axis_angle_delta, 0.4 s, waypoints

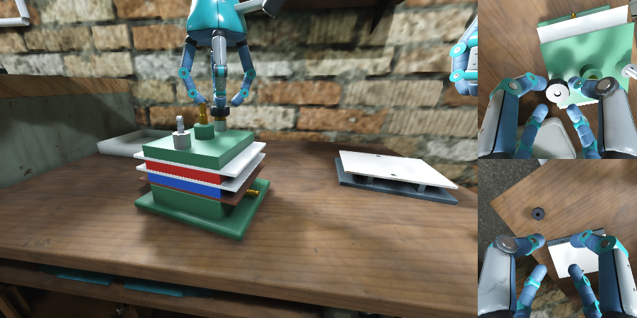R 407 -211 172, 0 0 -100, 95 30 0, 43, tips 0 -29 123, 29 0 123, 0 28 123, -28 0 123. L 459 99 151, 0 0 -100, -94 -34 0, 38, tips 0 26 123, 26 0 123, 0 -26 123, -26 0 123. Base. Head 10 22. Camera 171 16 170, 91 16 -38, 18 -98 0

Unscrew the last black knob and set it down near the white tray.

right position: 0.0 0.0 0.0; gripper: 4.4; thumb: 0.0 0.0 0.0; index: 0.0 0.0 0.0; middle: 0.0 0.0 0.0; ring: -0.1 0.0 0.0
left position: 0.0 0.0 -0.8; rotation: 0.00 0.00 -1.00 56.2; gripper: 2.9; thumb: 0.0 -0.5 0.0; index: -0.5 0.0 0.0; middle: 0.0 0.5 0.0; ring: 0.5 0.0 0.0
